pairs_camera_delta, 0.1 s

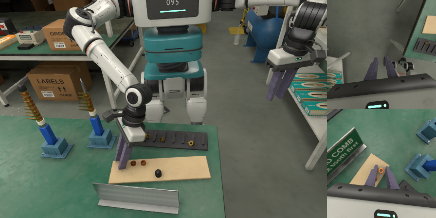R -147 180 705, -30 85 44, -45 -53 72, 28. L 375 -46 693, 3 72 69, -97 18 -14, 26. Base. Camera 590, -6 -79 -62

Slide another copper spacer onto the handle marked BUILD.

R: position x=+0 y=+0 z=+0 rotation rx=-0.1 ry=+0.0 rz=+0.0 grip=-12 | L: position x=+0 y=+0 z=+0 | base forward=+0 left=+0 turn_left=+0.0
